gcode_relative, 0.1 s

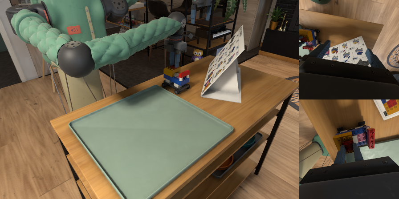R 537 326 138, 0 0 -100, 100 7 0, 25. L 438 600 300, 0 0 -100, 0 100 0, 110. Base. Camera 1260 -322 558, -69 46 -55, 57 82 -3

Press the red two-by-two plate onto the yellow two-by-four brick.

T1 G91 G1 X0.1 Y-0.1 Z-3.2 A0.0 B0.0 C0.0 S0.4
